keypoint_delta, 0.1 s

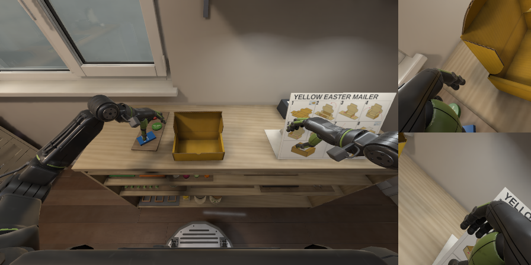R 361 388 318, -9 94 33, -23 -34 91, 50, tips 15 15 125, 21 80 125, 4 79 125, -13 80 121, -28 82 109. L -203 437 407, 7 100 4, -55 7 -83, 96, tips 15 12 123, 24 -106 124, 6 -106 126, -10 -40 66, -21 -39 60. Base. Head 0 49. Camera 1408, 0 75 66, 100 0 0

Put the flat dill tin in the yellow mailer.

R499502506501498502502502494t500500500m500500500r501499501l500500500 L500503505500499500500499500t500500500i500500500m500500500r500500501l500500501 B499500500
